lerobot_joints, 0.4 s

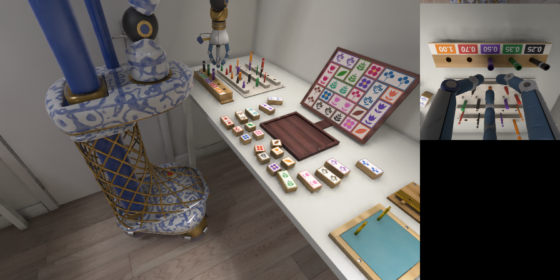R joints -2 23 16 129 -13 29 -33, 394 103 920, 0 0 -100, 48 88 0, 26, tips 0 -21 146, 18 11 146, -18 10 146. Torso joints 578. Base. Camera -57 -796 1312, 31 69 -65, 91 -42 -2
{"j1.pos": -2.5, "j2.pos": 23.0, "j3.pos": 16.4, "j4.pos": 128.9, "j5.pos": -12.6, "j6.pos": 29.4, "j7.pos": -32.6, "grip.pos": 19, "thumb_x.pos": 0.0, "thumb_y.pos": -21.2, "thumb_z.pos": 146.5, "index_x.pos": 18.4, "index_y.pos": 10.6, "index_z.pos": 146.1, "middle_x.pos": -18.5, "middle_y.pos": 10.4, "middle_z.pos": 145.8, "t1.pos": 578.0, "forward.pos": 0.0, "left.pos": 0.0, "turn_left.pos": 0.0}

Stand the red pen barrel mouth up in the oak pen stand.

{"j1.pos": -0.9, "j2.pos": 32.2, "j3.pos": 15.9, "j4.pos": 109.1, "j5.pos": -12.8, "j6.pos": 40.3, "j7.pos": -36.9, "grip.pos": 20, "thumb_x.pos": 0.0, "thumb_y.pos": -22.3, "thumb_z.pos": 146.5, "index_x.pos": 18.8, "index_y.pos": 11.0, "index_z.pos": 146.4, "middle_x.pos": -18.8, "middle_y.pos": 11.3, "middle_z.pos": 146.4, "t1.pos": 578.0, "forward.pos": -0.1, "left.pos": 0.0, "turn_left.pos": 0.0}
